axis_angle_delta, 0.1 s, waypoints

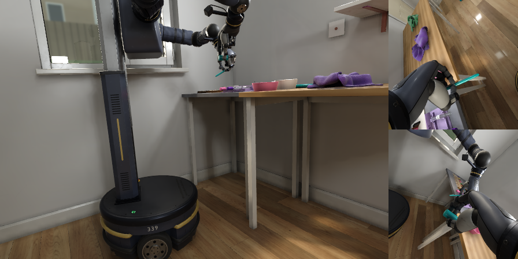R 359 -289 939, 2 33 -95, 6 94 33, 14, tips 15 31 124, 24 61 125, 6 60 126, -10 43 56, -22 42 51. L 444 -78 890, 6 26 -96, -45 87 21, 0, tips 18 -36 106, 19 -54 108, 7 -44 68, -10 -42 60, -22 -40 54. Base. Camera 22 -1213 807, 20 96 -17, 97 -22 -6

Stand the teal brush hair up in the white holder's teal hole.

right position: 0.0 0.0 0.1; rotation: 0.71 0.45 -0.54 0.6; gripper: 0.1; thumb: 0.2 1.3 -0.4; index: -0.1 -0.8 -0.3; middle: -0.1 -0.5 -0.2; ring: 0.0 0.0 0.0; little: 0.1 -0.1 0.1
left position: -0.1 0.0 0.1; rotation: -0.15 0.16 -0.98 0.7; gripper: 0.0; thumb: 0.0 -0.2 -0.1; index: 0.1 0.3 -0.2; middle: 0.0 0.0 -0.1; ring: 0.0 0.0 0.0; little: 0.0 0.0 0.0
base: 4.2 0.4 10.6
